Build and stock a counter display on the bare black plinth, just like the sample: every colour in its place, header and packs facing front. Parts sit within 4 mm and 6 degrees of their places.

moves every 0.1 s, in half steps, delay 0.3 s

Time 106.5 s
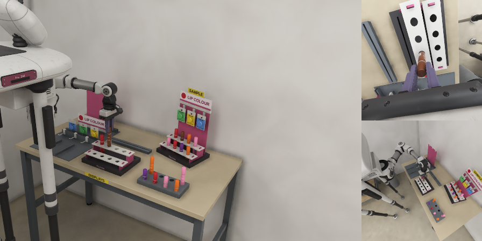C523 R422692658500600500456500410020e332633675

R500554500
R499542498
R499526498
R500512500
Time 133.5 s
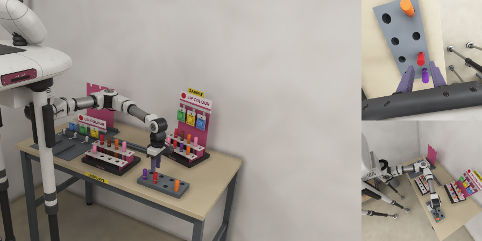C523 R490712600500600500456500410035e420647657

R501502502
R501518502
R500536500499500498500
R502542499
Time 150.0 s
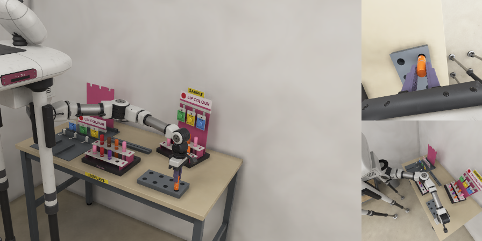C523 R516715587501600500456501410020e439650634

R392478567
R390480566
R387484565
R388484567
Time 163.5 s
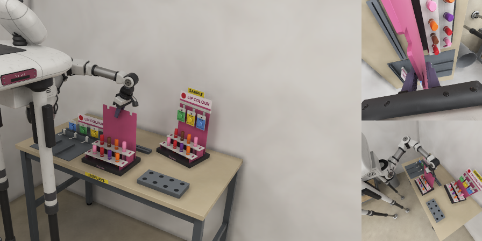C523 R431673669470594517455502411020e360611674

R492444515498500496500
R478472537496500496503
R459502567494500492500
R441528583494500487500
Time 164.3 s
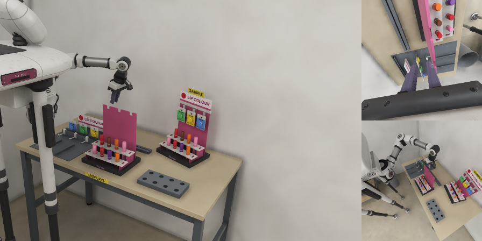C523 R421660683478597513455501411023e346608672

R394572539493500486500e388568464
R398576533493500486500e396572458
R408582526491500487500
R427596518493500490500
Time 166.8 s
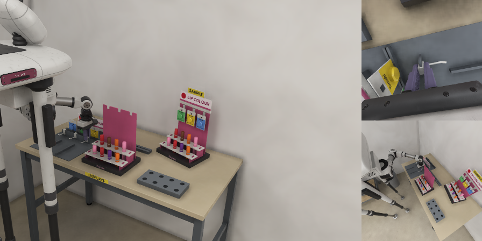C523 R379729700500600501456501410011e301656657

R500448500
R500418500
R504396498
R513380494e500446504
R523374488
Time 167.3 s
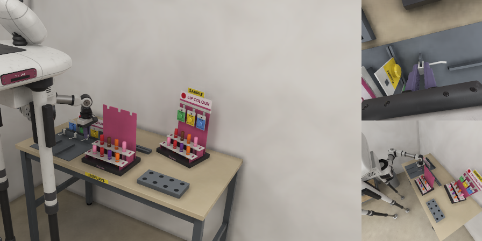C523 R379724700500600501456501410011e301653657

R539374479
R551376472
R560382468
R566386467
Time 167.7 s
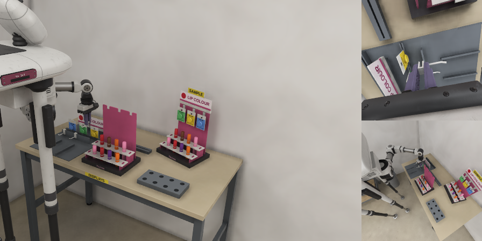C523 R382700699500600502456502410011e301641658

R572390464
R574394461499502498500
R575404454
R574418448
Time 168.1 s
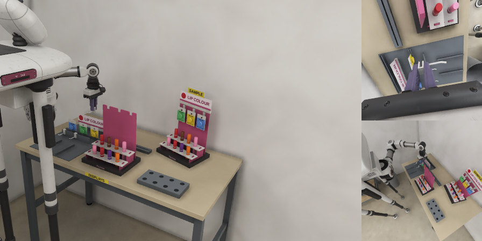C523 R394675693500600502456501410011e309628662

R563448447
R548482452
R526518467
R513536485
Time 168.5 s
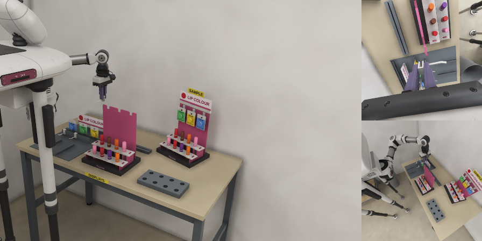C523 R409654683501600501455501411011e322615666

R504528496
R502510499502500499500
R500502500
hold
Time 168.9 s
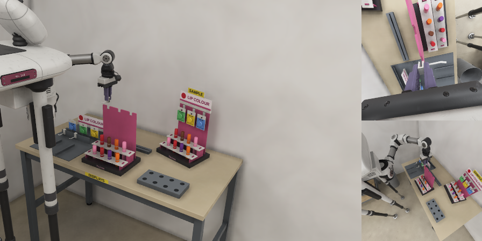C523 R416655676501600501455501411011e327614668

hold
R498504501
R497510499
R497516499
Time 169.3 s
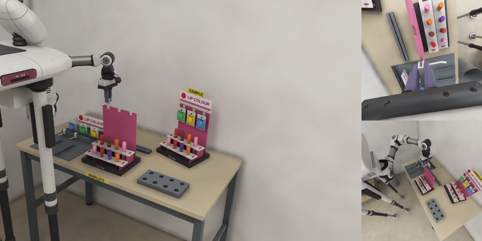C523 R417657676501600502455502411011e327614668

R500518500
R501522502
R500526500
R500524500
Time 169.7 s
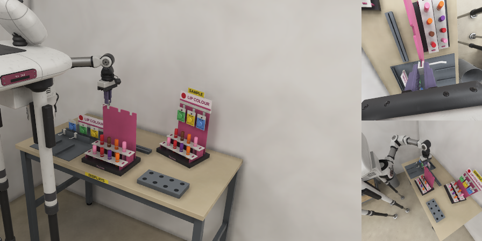C523 R416659676501600502455502411011e326615668

R500522500
R500528500
R500534500
R500530500
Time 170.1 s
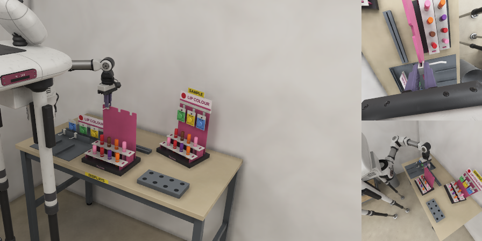C523 R416663676501600502455502411011e326617669

R501522502
hold
hold
hold
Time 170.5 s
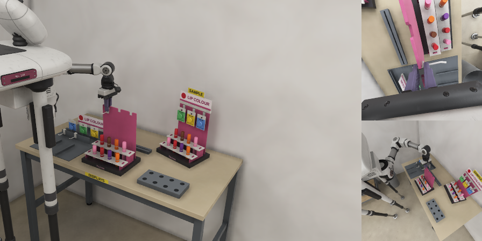C523 R416670676501600502455502411011e326620670

R500500500502500499511
hold
hold
hold
hold
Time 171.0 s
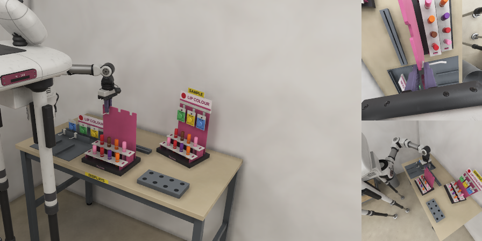C523 R416671676501600502455503411011e326621670

hold
R500488500
R500464500
R498444501
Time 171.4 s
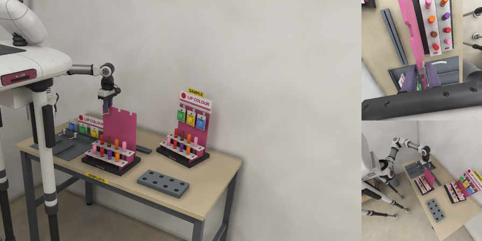C523 R416671676501600503455503411022e325621670

R496436500
R480450510
R453476523
R429510537498498501500
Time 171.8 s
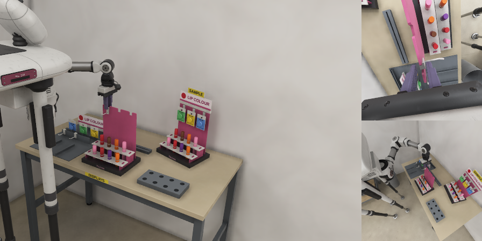C523 R416664676502600503455503411022e326618669

R414542547
R412568552498500501503
R419588553
R427598552
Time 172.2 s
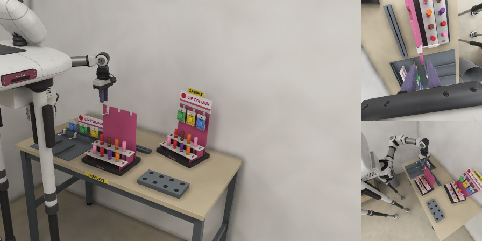C523 R408659680501600502456503410022e319617665

R433602549
R433602549
R433600549
R428598549501500502500
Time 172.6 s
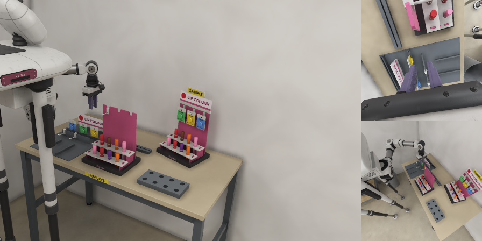C523 R390676691501600501456502410025e305629660

R423596547
R422592545
R426590539500500500500e479552475
R443582528
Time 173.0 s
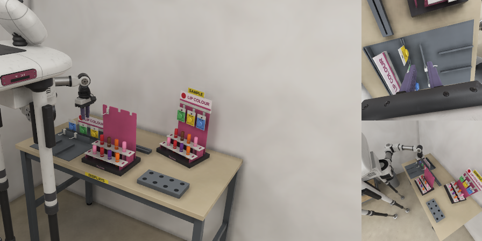C523 R376697701501600501456501410025e298640655

R470568515
R489544505
R498520501
hold
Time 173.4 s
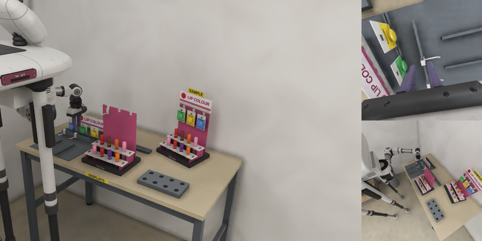C523 R361716709501600501456501410025e293650649

hold
hold
hold
R499516498
R499532498499498503500
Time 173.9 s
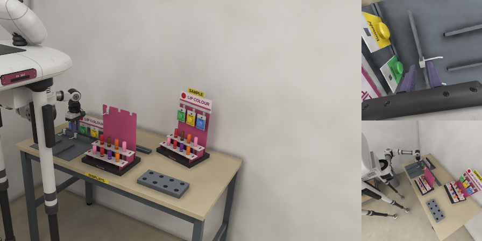C523 R360722710500600501456501410025e293653649

R500536500
R500528500500500500475
R499516498
hold
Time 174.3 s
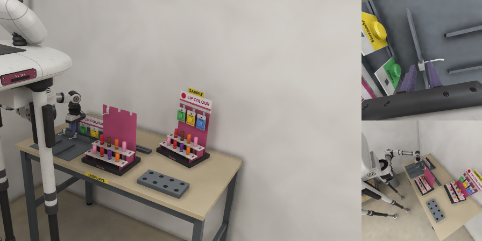C523 R359726710499600501456500410025e293654649

R501500502
hold
R500500500
R500496500
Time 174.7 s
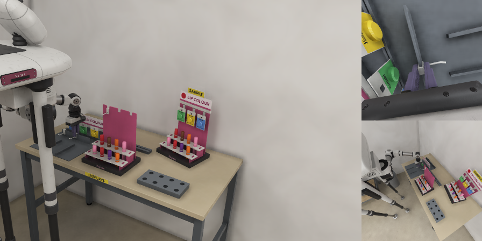C523 R359729710500600501456501410012e294656649

R500474500
R502450499
R506428495
R518416487
R540410469e504460509
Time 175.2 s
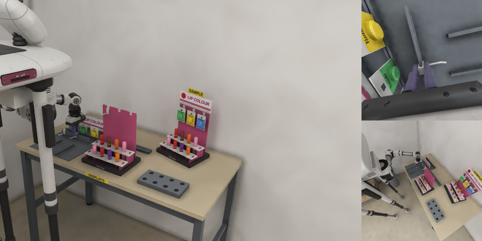C523 R359727710500600501456501410011e293655649

R562408449e512462514
R573408439
R575410436500500500500
R575414431
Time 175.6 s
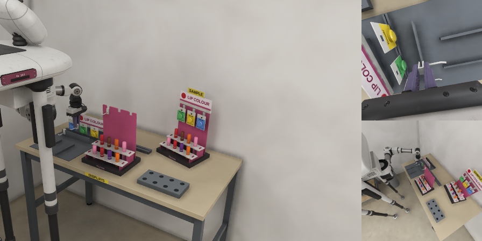C523 R364710707500600501456501410011e293647650

R576414429
R576414429
R576416429499500498500
R579418430
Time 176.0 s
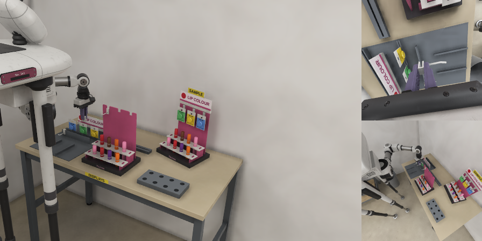C523 R379691693500600502456502410011e297637654

R583418432
R591420441
R599424453
R607430469499502498500
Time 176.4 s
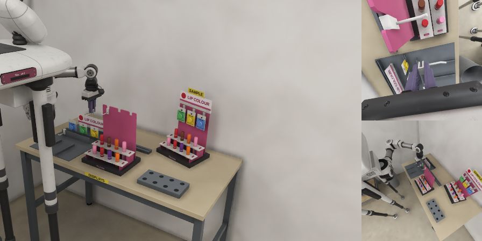C523 R395673678500600502456502410011e307626661

R610440483
R598462491
R579486497
R547512501
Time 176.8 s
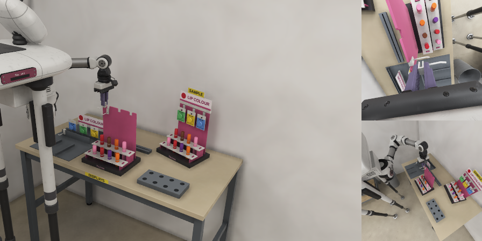C523 R413659669500600502456501410011e326614669

R521530501
R503526501
hold
hold
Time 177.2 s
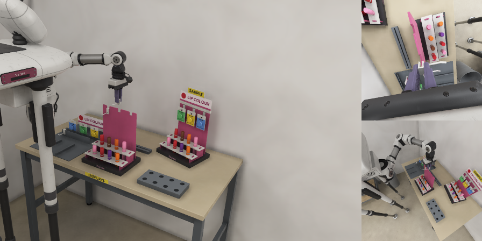C523 R432653667501600501455501411011e343610672

R500500500
hold
R500504500
R500510500
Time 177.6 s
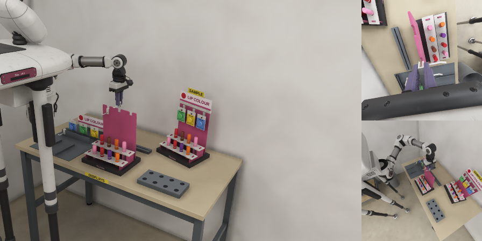C523 R433657667501600501455502411011e343611673

R500514500
R500518500
R500522500
R500526500
R500526500
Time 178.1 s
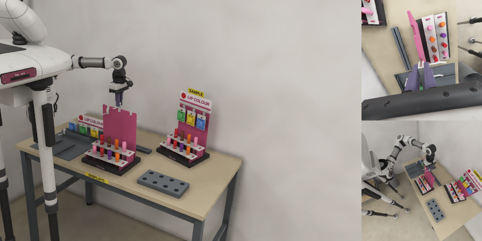C523 R433658667501600501455502411011e343612673

R501522502
R501528502502500499500
R500534500
R500530500
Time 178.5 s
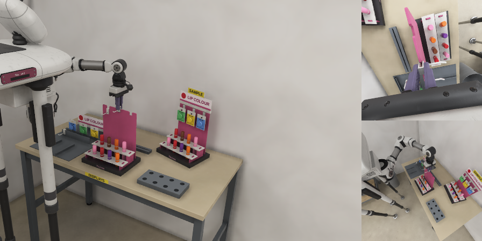C523 R433663667501600501455502411011e342614674

R500522500
R498512501
hold
hold
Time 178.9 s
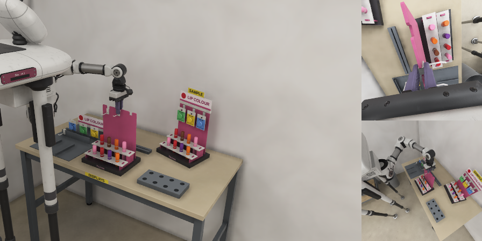C523 R433669668502600502455503411011e342617674

hold
R500500500500498500511
hold
hold
hold
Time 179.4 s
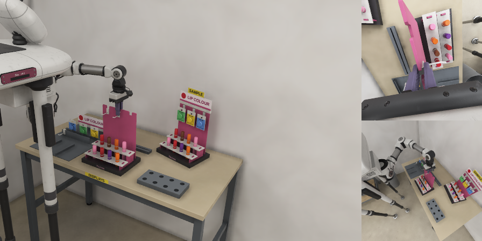C523 R433671668501600502455503411011e342618675

R500488500
R500466500
R500446500
R499438503
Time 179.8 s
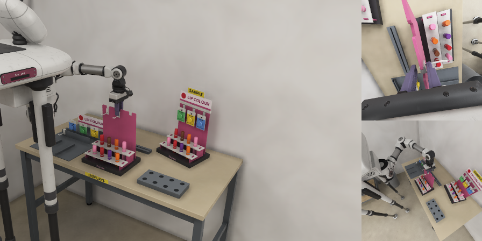C523 R433671668501600502456503410022e342617675

R487448515
R471466537
R449488559
R432506578
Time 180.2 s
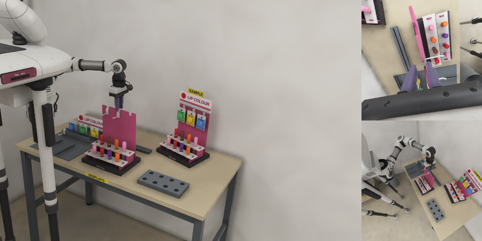C523 R433663668502600502456503410022e342613673

R419524585
R411540577
R406552567499500503503
R406560558
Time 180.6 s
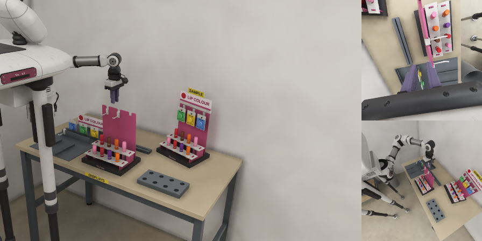C523 R423657679502600502456503410022e333614671

R406568549
R407574542
R405576538
R405576534
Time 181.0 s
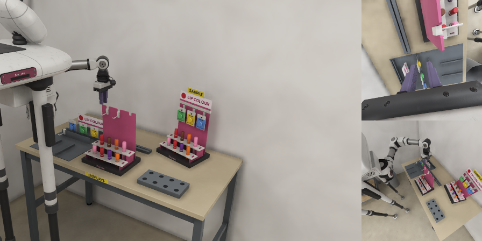C523 R404668694501600501456502410025e318622667

R405576534
R405574534e452548461
R404572536
R403570539
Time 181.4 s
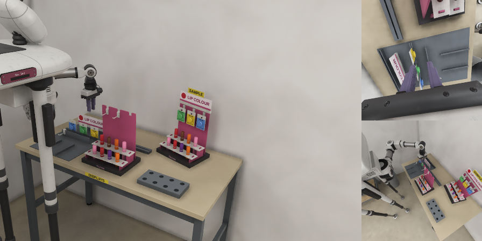C523 R384683702501600501456502410025e304632659

R402566542
R401566543498500501500
R405566543
R414570538
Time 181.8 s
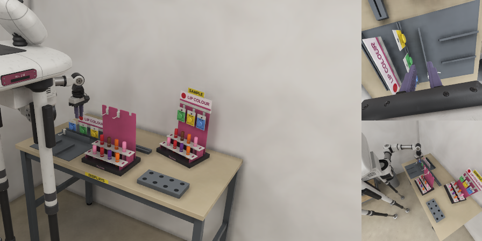C523 R364699709500600501456502410025e294641651

R436566529
R467558514
R491540504
R500520500
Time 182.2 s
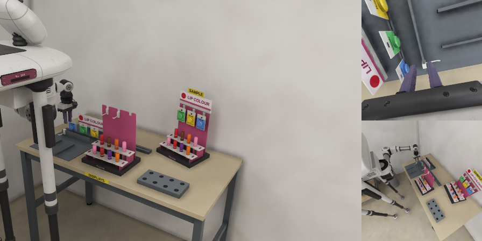C523 R344713718500600500456500410025e289648646

hold
hold
R500516500
R498532501
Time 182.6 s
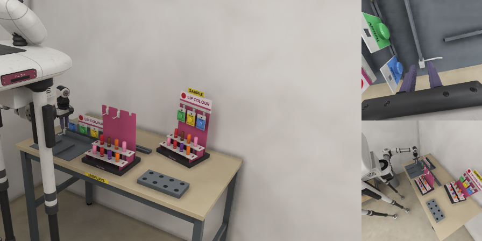C523 R340722720500600500456500410025e289652645

R498538501
R500530500501500502475
R502516499
hold
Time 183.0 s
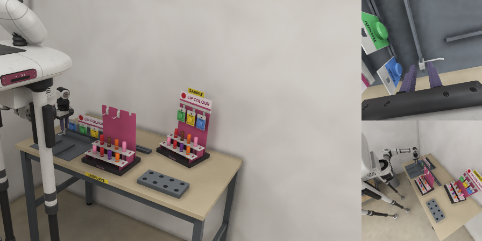C523 R339725720500600501456501410025e290653645

R500500500
hold
hold
R501496502
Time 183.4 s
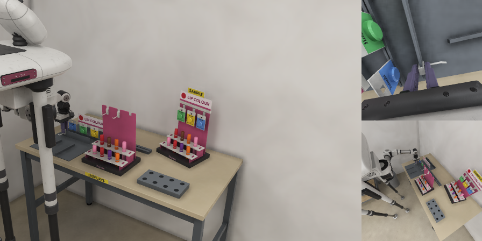C523 R340729720499600501456500410012e290655645

R501476502e496494496
R500452500e493482495
R505432497e494472496
R514424488
R538422468
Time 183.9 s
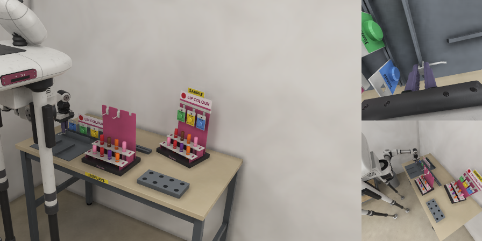C523 R339727720499600501456500410011e290655645

R558424447
R574424434499500498500
R579426430501500497500
R583430428
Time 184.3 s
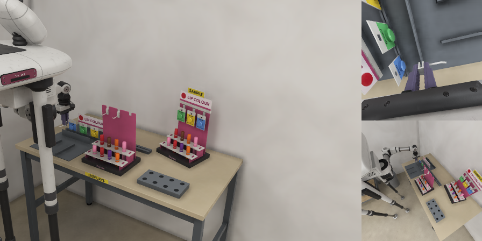C523 R343712717499600501456501410011e289648644

R585432429
R586432431
R589434431
R589436431
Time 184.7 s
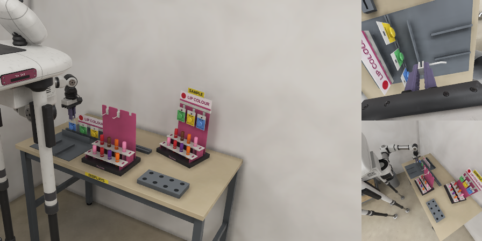C523 R359697703500600503456502410011e289640645

R591436432
R592436434499500498500
R593438436
R594438438
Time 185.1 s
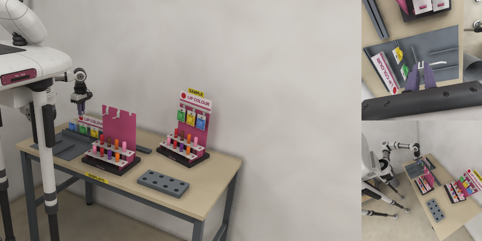C523 R378683688500600502456502410011e295631651

R598440440
R602444445501502497500
R607446449
R610450457
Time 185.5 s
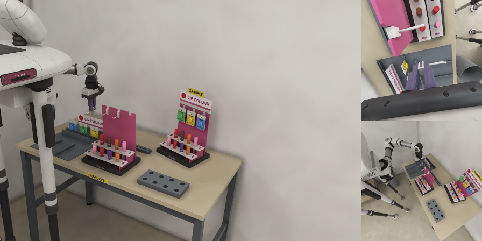C523 R397670675501600502456502410011e308621660

R615454461
R616460469
R616466478502500499500e623486519
R601484483e609516522
